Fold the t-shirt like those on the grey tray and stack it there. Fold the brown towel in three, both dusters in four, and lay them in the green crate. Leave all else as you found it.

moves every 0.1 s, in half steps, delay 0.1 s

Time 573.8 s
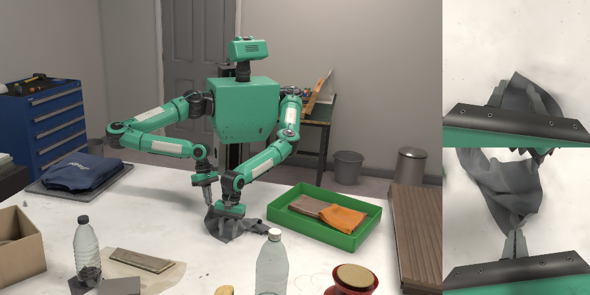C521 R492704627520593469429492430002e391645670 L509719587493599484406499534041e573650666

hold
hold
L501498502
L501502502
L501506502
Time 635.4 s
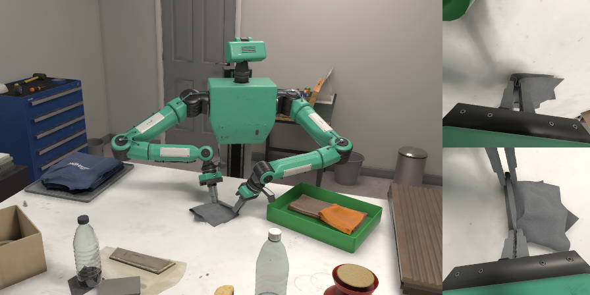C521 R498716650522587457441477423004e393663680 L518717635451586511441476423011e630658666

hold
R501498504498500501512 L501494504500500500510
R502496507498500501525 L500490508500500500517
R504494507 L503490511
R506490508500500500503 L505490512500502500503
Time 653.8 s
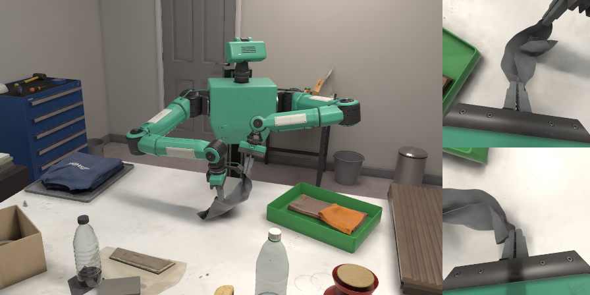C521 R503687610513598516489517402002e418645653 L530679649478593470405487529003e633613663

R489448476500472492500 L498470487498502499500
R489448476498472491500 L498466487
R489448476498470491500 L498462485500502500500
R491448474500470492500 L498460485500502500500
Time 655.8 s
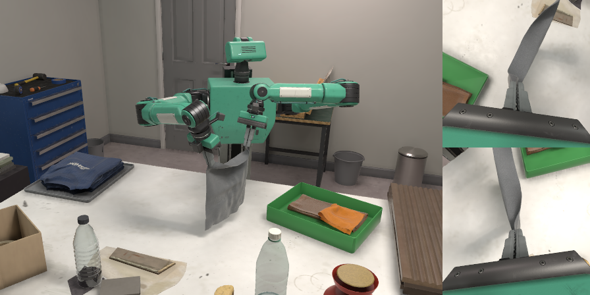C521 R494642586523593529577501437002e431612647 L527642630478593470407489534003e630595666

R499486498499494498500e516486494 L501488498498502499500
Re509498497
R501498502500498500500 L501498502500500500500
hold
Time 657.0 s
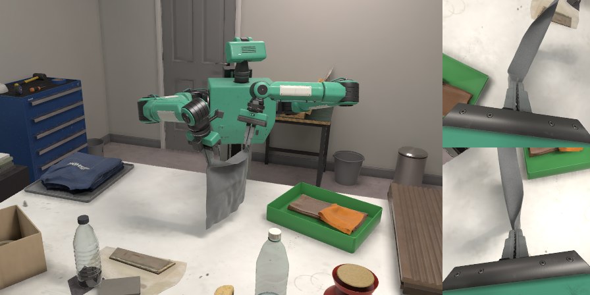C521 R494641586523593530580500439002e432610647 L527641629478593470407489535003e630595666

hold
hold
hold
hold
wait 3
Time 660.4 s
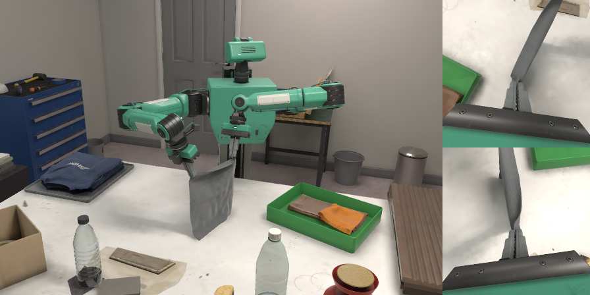C521 R476657592533592522579486440002e406621659 L513659640488592462406503535003e610596659

R477520522 L477522520
R477522522498500499500 L477524522498500499500
R477522522 L477522522
R477522522498500499500 L477524522499500498500
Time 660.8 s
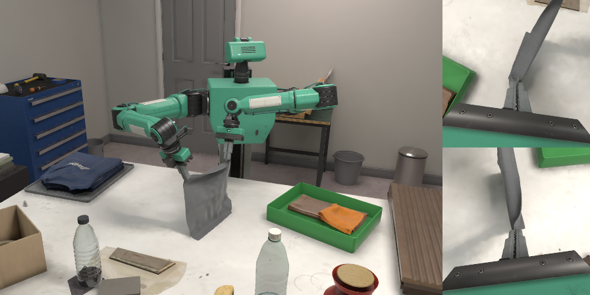C521 R470662597534592521578484440002e400624664 L507664644490591461406504535003e603597657

R477524522 L477524522
R475526522499500498500 L477524522
R477524522 L477526520
R479522523 L477526520498500499500
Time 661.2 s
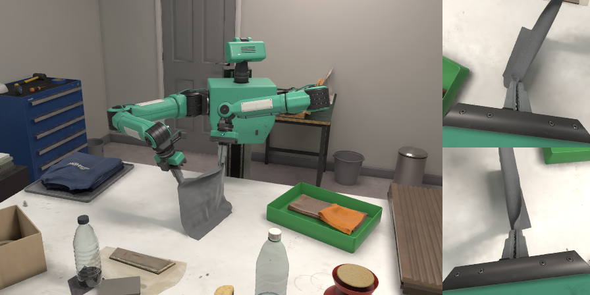C521 R464668601536591520578483440002e394627669 L501670648491591461406505535003e596600656

R477524520 L477524522
R477524522 L477524522
R477524522 L477524520502500501500
R477524520501500502500 L477524522
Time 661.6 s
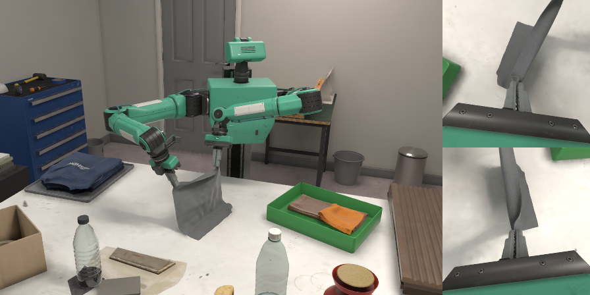C521 R459674606536591520578483440002e389629674 L496676652491591460406506535003e588603655

R477522520 L477524520501500502500
R477522520 L480524519
R479522521 L480524519501500502500
R480522519501500502500 L480522519
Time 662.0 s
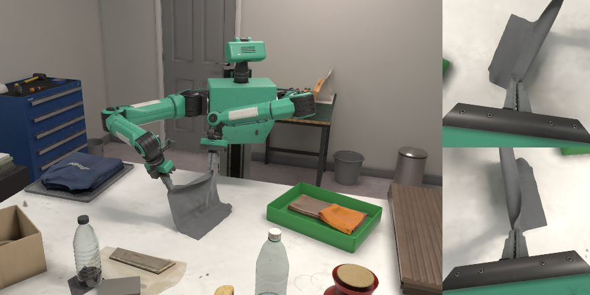C521 R454680609535591521578484440002e385631679 L490681656490592461406504535003e582606654

R482520518 L482520518
R485518516 L485518516
R488514513 L488514513
R490510512 L490512512501500502500
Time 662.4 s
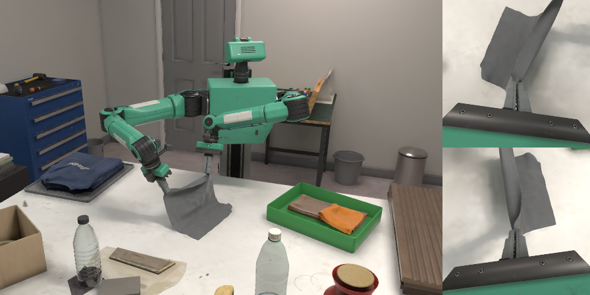C521 R449685613534592521578485440002e383632682 L486686660489592462406504535003e577609654

R493506510 L493510510
R496504507 L496506507
R499502504502500501500
hold
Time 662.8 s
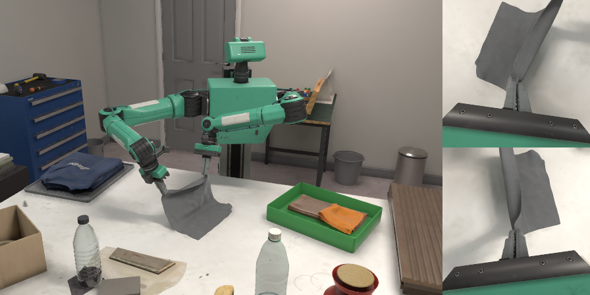C521 R448687614534592522578485440002e382633683 L485688661489592462406503535003e575611654

R501498502 L501498502
hold
hold
hold
R504498499499502502500e504490493 L504498501501498502500
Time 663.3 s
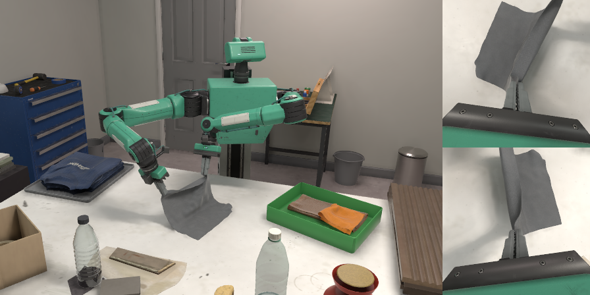C521 R448687614534592522578486439002e382633683 L484688661489592462406503535003e575611654

R507498498503504505500e507494490 L504498501501496504500
R511498497506508508500 L506500500503492505500
R516500494507512511500 L509500498506488508500
R517498491507516512500 L511500497507486511500
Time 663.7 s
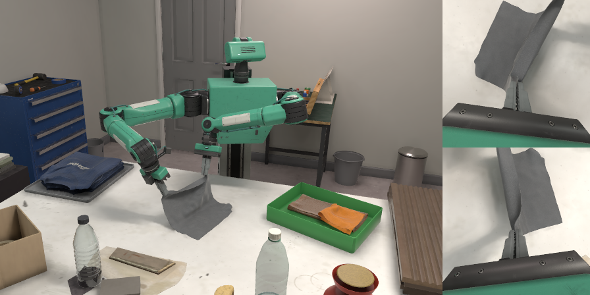C521 R449687613531592524576491435002e384632680 L485689661487592463405499530003e578612654

R519500491509518513500 L513502498507484512500
R521502492512518514500 L513502498507482512500
R521504492512520516500 L514502496509482513500
R522504490511522518500 L514504496510482516500
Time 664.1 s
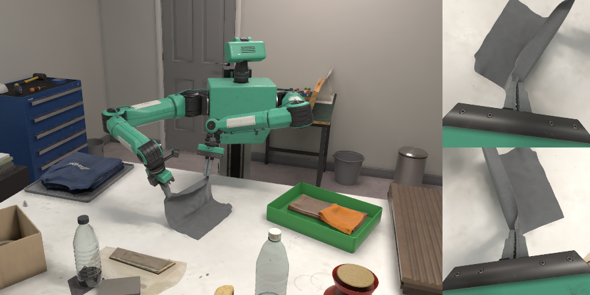C521 R453688611525593527567504425002e390631674 L487689660483593467402489518003e584616653

R522504490511522518500 L516506496510480516500
R522504490513522519500 L516506494508478515500
R521506492513522519500 L514506496508480515500
R522506490510522516500 L516506496509480513500
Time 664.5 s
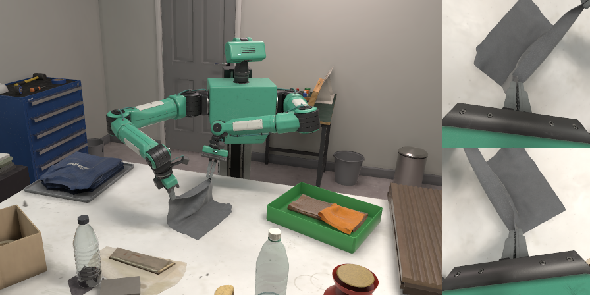C521 R458689608517593533551520417002e396631667 L490691658477593470403477501003e592621652

R519508491508520515500 L516508494509480511500
R517508493506520514500 L514508494509482511500
R517510491506522514500e531496474 L514510494511482512500
R517512491506522516500 L517512493511480512500e532522503
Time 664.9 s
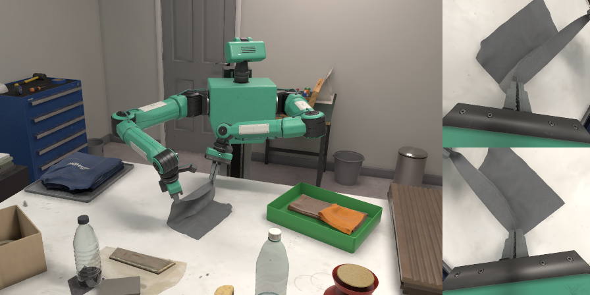C521 R462692606512592536534531411002e402631662 L493693657473593474406468485003e599627652

R517512491504520516500 L519514493509480511500
R517514493504520514500 L516514494509482511500
R516514494506522514500 L517516493509482511500
R515514492506522514500 L517516493509482511500
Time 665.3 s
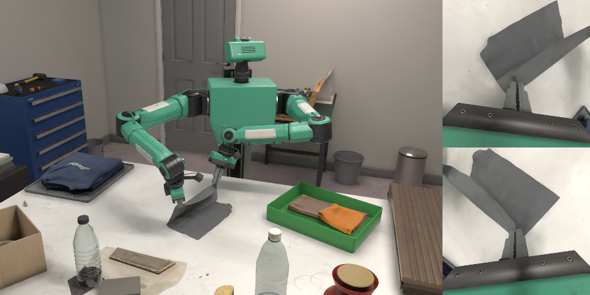C521 R465695603508592539516537409002e408631657 L497696654469592477413462469003e606632653

R517514493504520514500 L517514493509482511500
R517514493504520514500 L517514493508480509500
R517514493502520513500 L517514493506480508500
R517514493501520511500 L516516494507482506500
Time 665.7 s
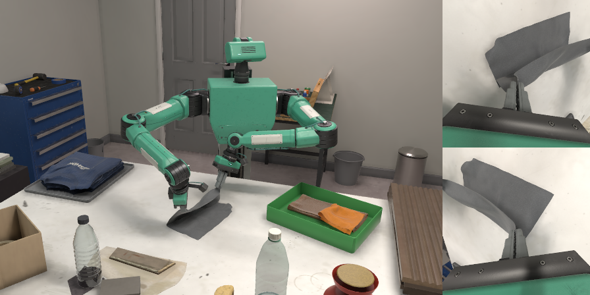C521 R469699601505591542497542409002e414632654 L500700652465591478422459454003e612638655

R517516493500518506500 L517516493505484504500
R517516493500518506500 L517516491506484502500
R517516493500520508500 L517518491506484502500
R517516491498520508500 L519516491505482504500
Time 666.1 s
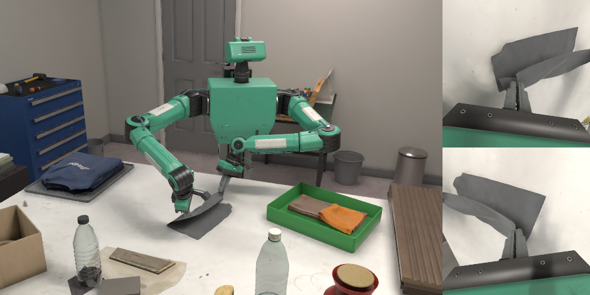C521 R472703599505591542481542411002e418634652 L504704650466591478429459442003e615642656

R517516491498518506500 L519516493505482504500
R517516493500518506500 L516516494505484504500
R516516494500518506500 L517516493504484501500
R514514494498516506500 L517514493502484501500
